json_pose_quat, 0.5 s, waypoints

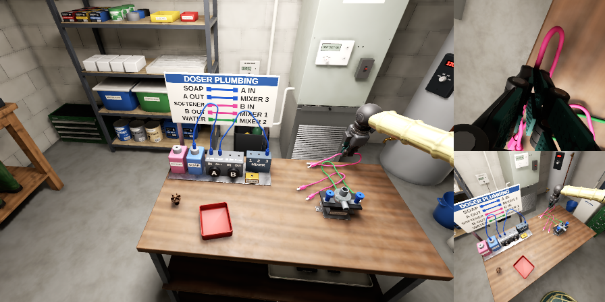R 812 -702 84, 20 -10 -98, -96 16 -21, 5. Camera 135 -21 732, 76 -13 -63, -17 -98 0
{"arm": {"position": [0.812, -0.702, 0.084], "rotation": [0.045, -0.641, 0.759, -0.102], "gripper": 0.005}}

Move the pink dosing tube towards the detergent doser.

{"arm": {"position": [0.801, -0.668, 0.272], "rotation": [-0.061, -0.665, 0.711, -0.221], "gripper": 0.000}}
